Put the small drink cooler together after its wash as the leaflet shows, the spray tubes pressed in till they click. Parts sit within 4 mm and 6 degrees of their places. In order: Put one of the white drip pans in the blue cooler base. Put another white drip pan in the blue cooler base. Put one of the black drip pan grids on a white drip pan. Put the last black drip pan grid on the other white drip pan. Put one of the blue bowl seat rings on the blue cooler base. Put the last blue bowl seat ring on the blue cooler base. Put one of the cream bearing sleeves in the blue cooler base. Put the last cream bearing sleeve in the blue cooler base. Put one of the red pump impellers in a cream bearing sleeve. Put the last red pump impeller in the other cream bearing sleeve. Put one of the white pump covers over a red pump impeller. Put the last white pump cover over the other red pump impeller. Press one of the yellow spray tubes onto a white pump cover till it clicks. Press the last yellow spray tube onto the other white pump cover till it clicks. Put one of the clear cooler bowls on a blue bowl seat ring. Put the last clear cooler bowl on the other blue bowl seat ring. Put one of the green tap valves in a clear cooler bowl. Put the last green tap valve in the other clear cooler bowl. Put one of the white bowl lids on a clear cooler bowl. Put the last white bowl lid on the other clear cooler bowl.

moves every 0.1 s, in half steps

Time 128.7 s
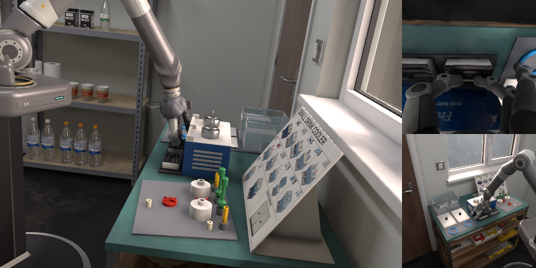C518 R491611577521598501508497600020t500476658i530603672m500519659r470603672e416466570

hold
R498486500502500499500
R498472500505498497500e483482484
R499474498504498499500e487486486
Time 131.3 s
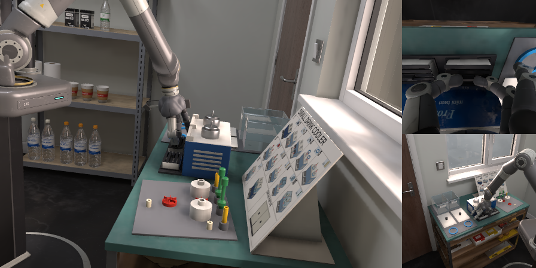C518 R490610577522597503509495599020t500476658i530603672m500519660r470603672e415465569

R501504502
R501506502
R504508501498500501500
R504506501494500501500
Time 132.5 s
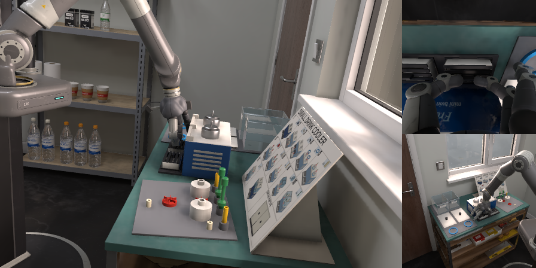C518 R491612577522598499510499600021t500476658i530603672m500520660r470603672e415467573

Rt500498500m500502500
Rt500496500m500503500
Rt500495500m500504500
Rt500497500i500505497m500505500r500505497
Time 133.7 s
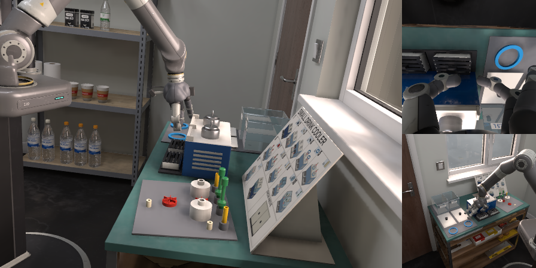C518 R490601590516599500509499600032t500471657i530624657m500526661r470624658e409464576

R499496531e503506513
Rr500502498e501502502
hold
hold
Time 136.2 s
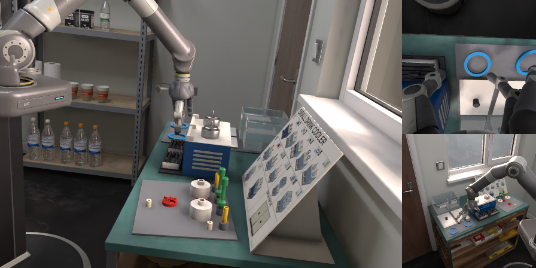C518 R490605613504600501507498600091t500435676i530624657m500550678r470622660e414473586

R498516533501498504500t500509499m500495500
R498512526501498504500t500510499m500495500
R499510520t500510500m500496500
R501508515t500510500
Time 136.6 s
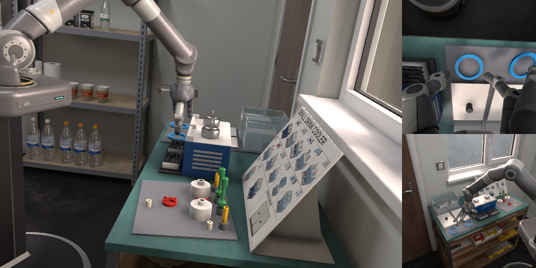C518 R489607618501600502506498600074t500446676i530624657m500544678r470622660e416476589

R500506510501500502500t500501500m500499500
R501502506t500503500i500497502m500494499r500501499
R500500502500500500500t500503500i500500499m500499500r500503497
Rt500505500r500503497
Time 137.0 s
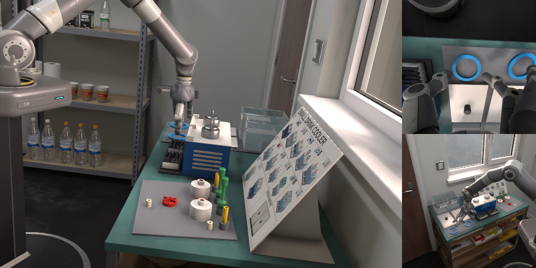C518 R489608620500600502506498600067t500450676i530623658m500541678r470621660e417478590

Rt500505500
Rt500501500i500501500m500499500
R500500498t500503500i500499502m500494499r500501499
Ri500500501m500501500r500505496
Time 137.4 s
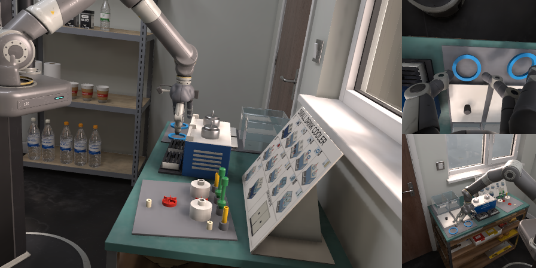C518 R489608620500600502506498600062t500453676i530625657m500539678r470620661e417478590

hold
Rr500504497
hold
R500502500i500501499
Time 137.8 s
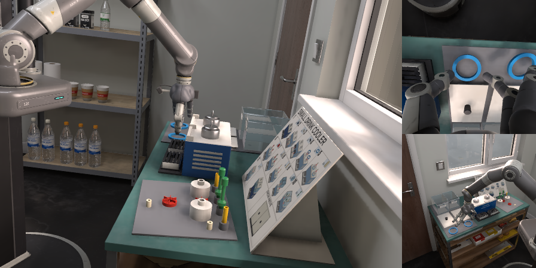C518 R489608620500600502506498600064t500455676i530624658m500542678r470625657e417478590

R500512498
R499522498
R499526498i500502498
R498524500
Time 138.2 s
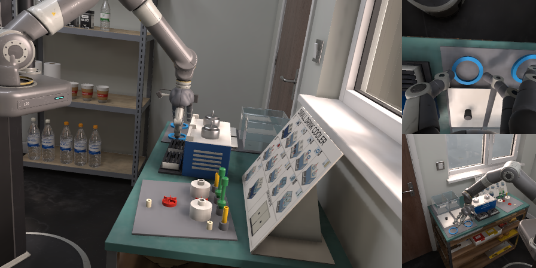C518 R489613619500600502506498600064t500455676i530623659m500542678r470624658e418480591

R500514500
R500504500
hold
Rt500508500i500502498m500492500
Rt500512500m500488500
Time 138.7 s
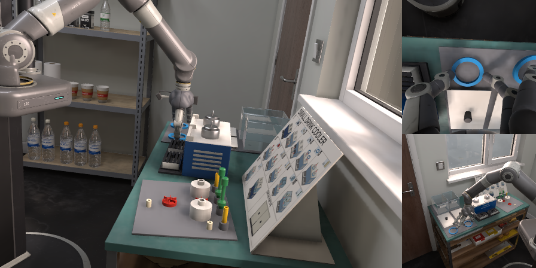C518 R489614619500600502506498600063t500455676i530623659m500542678r470624658e419480591

Rt500512500m500488500
Rt500500499m500498499
Rt500501499i500500499m500495498r500499501
Rt500504498i500496503m500490497r500495505
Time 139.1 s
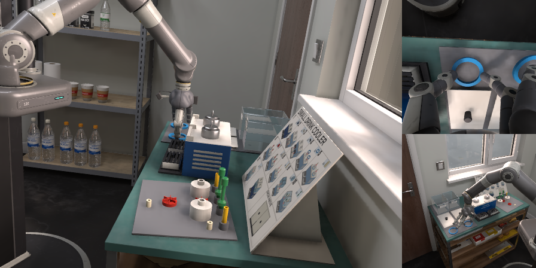C518 R489614619500600502506498600051t500461676i530621660m500536678r470623658e419480591

Ri500493506m500489498r500491508
Ri500494505r500492507
Ri500495503r500492506
Rt500506499i500495503m500490497r500493505
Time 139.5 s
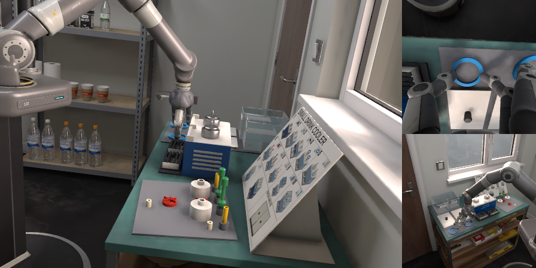C518 R489614619500600502506498600051t500461675i530613667m500535678r470615665e419480591

hold
R500486500
R500460498
R507428489i500505497r500502499
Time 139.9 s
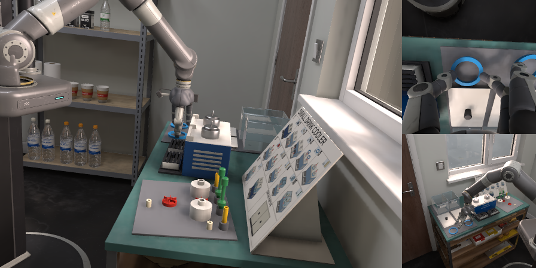C518 R489610619500600502506498600050t500461675i530603673m500535678r470606672e418478590

R516404475
R528390462e477460468
R535388451e482464465
R541394440e491472461
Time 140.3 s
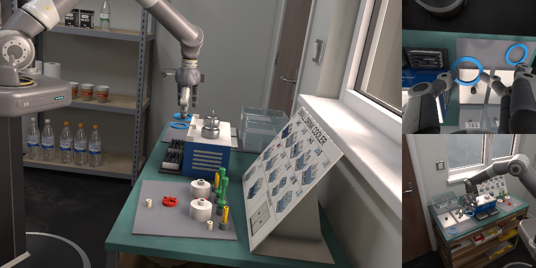C518 R494587612501600502506498600050t500461675i530608671m500535677r470608671e413469582

R548404429e501482461
R557420419e513492462
R564438409e526504463
R567462405
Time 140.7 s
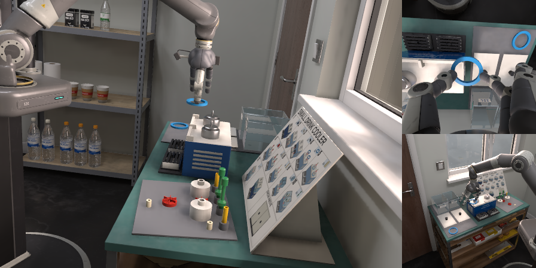C518 R505570597500600502506498600050t500461675i530608670m500535677r470608670e415467574

R564492407
R552516424500498500500
R532534452
R516532477
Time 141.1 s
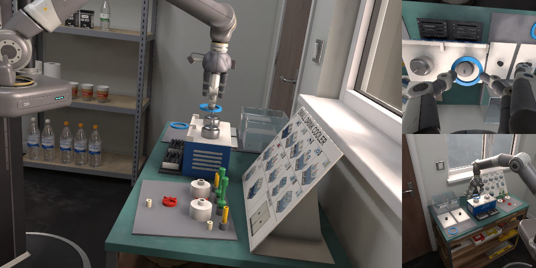C518 R518571578499600502505498600050t500461675i530608670m500535677r470608670e424472567

R506520491
R503506497
hold
hold
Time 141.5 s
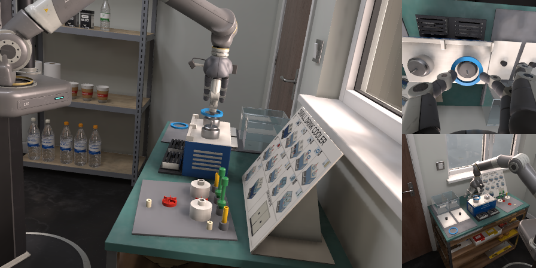C518 R519574576500600502505498600050t500461675i530608670m500535677r470608670e425474567

hold
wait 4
R500506500498500500500
R502510500
R503512503498500501500
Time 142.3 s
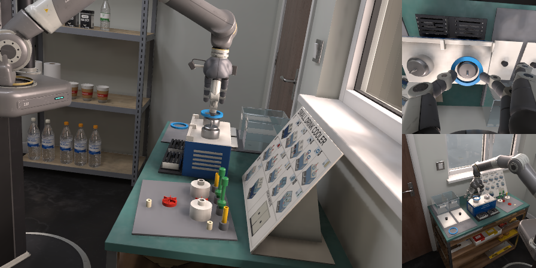C518 R519575576500600501505499600050t500461675i530608670m500535677r470608670e426474567

R503510503496500501500
R502508500
R500506500
R499510498
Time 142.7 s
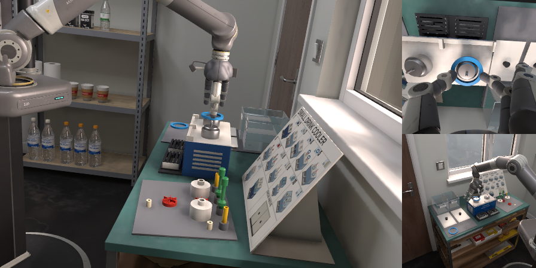C518 R519577577500600499505501600050t500461675i530608670m500535677r470608670e427476569

R500514500
R500514500
R500512500
hold
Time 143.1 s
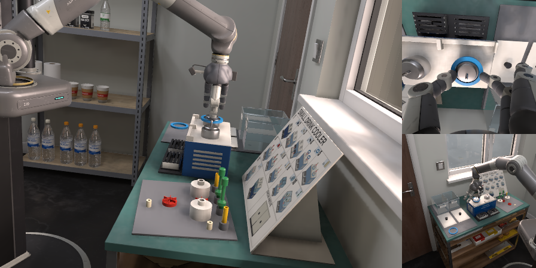C518 R519580577500600499505501600050t500461675i530608670m500535677r470608670e427476569

R500504500t500506499m500491498
Rt500503499i500504497m500495499r500504497
Rt500498500i500510493m500503500r500507495
Rt500494500m500508500r500514489
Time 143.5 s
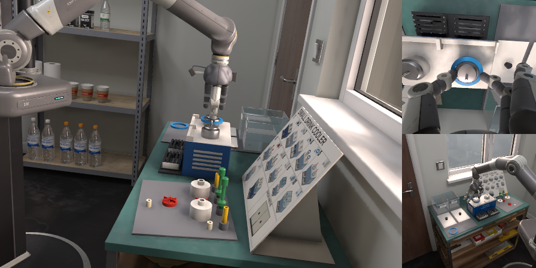C518 R520580577500600499505501600051t500460675i530610669m500535677r470611668e427477569

Rt500493501i500515487m500510501r500513489
Ri500512490m500507501r500508493
Rt500497500r500505496
Rt500499500i500505496
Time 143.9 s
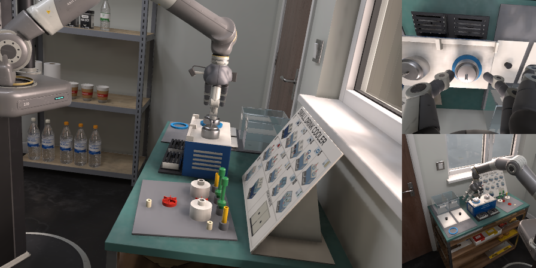C518 R519580577500600499505501600065t500455676i530621660m500543678r470623659e427477569

Ri500502498
hold
hold
R488480505500502500500t500501500m500499500
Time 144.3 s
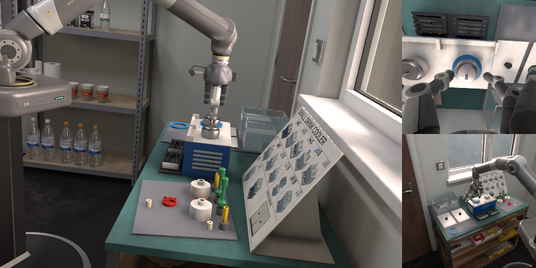C518 R519580577500600499505501600066t500454676i530624657m500544678r470625657e427477569

R473466516500504500500
R450478535502506500500e460466519
R435500556502510500500
R430514575500512500500
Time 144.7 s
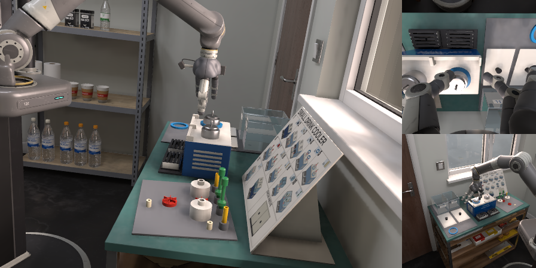C518 R510577584500600500510500599065t500455676i530625657m500543678r470625657e419470572

R433522589500514500500
R446532596500514500500
R461540602500514500500
R472546604501514502500
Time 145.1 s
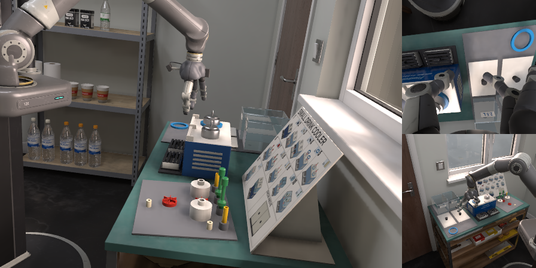C518 R497585608500600500523500597065t500455676i530625657m500543678r470625657e413469581

R480548606502514500500e502538558
R486550606502514500500e501544562
R488548608502514499500
R490548607502514499500
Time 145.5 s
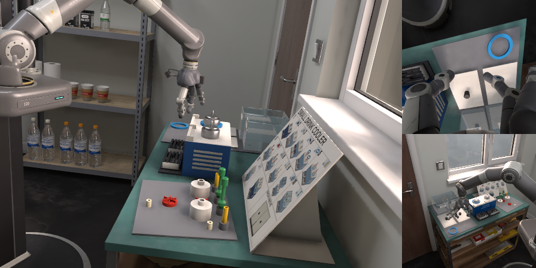C518 R494596632500600501534499594065t500455676i530625657m500543678r470625657e414478595

R489548604502512499500
R485548603502512499500
R482544597502512499500
R484532572502510499500
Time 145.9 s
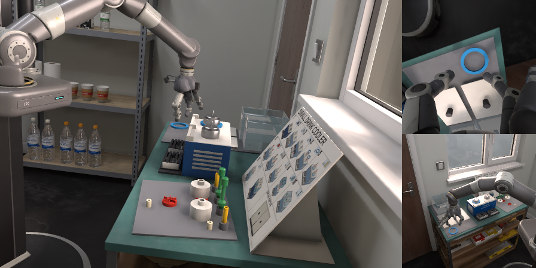C518 R490606654500600501543499590065t500455676i530625657m500543678r470625657e415491606

R489522547502506499500
R494510523
R498504510
R500500502500500500500
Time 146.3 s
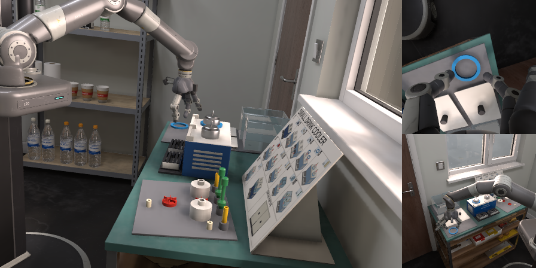C518 R489608659501600502544498590065t500455676i530625657m500543678r470625657e414495610

hold
hold
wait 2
R499512498
R497524495
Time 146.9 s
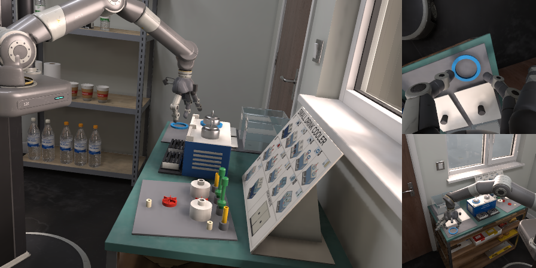C518 R489608659501600502544498590065t500455676i530625657m500543678r470625657e414496610

R499528496
R501524496
R500514498
hold
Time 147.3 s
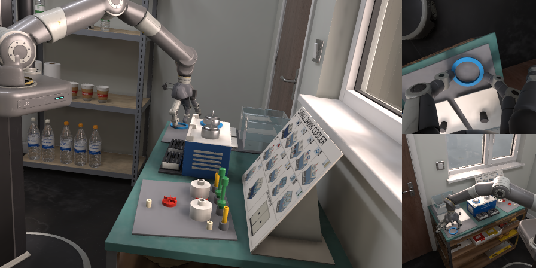C518 R489614658500600501544499590065t500455676i530625657m500543678r470625657e415498610

Rt500504500m500495500
Rt500512500m500487500
Rt500512500
Rt500511500m500499500
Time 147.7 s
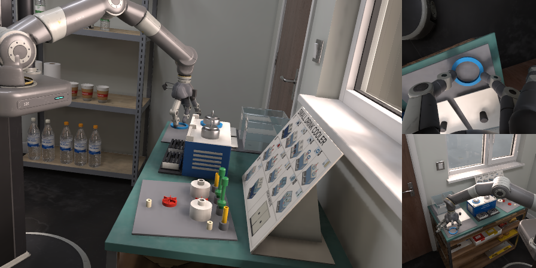C518 R489614658501600501544499590052t500461676i530625657m500537679r470625657e415498610

Rt500501499i500499501m500496498
Rt500503498i500494505m500490497r500496503
Rt500504498i500493506m500485496r500492506
Ri500492506r500493506
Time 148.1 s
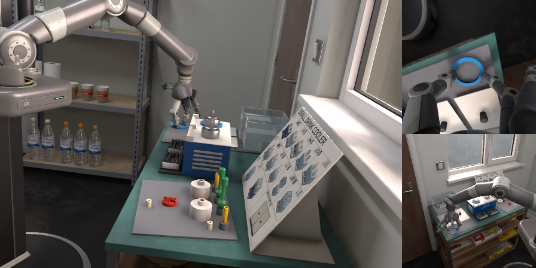C518 R489614658501600501544499590053t500461676i530620661m500537678r470620661e415498610

Ri500492506m500487497r500492506
Ri500492506r500492506
Ri500492505r500492506
R500496498i500492505r500492505
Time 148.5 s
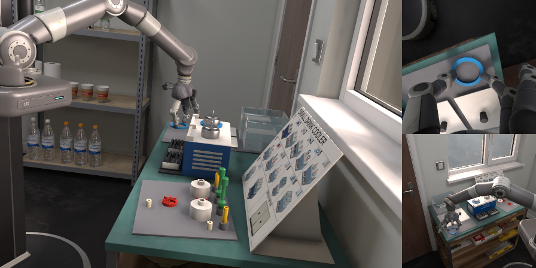C518 R489614658501600501544499590053t500461676i530612667m500537678r470612667e415498610

R501474494i500492505r500492505e490484498
R503446486i500492505r500493504e486468490
R511432457500504500500i500492504r500493504
R518430426500506500500
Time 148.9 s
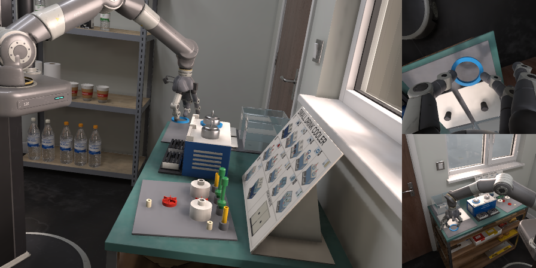C518 R490604654501600501545498589053t500460676i530600674m500536678r470602673e413491607

R525434405500508500500
R526436393500508500500i500496501r500497501
R527438391500508502500
R527436391500508502500
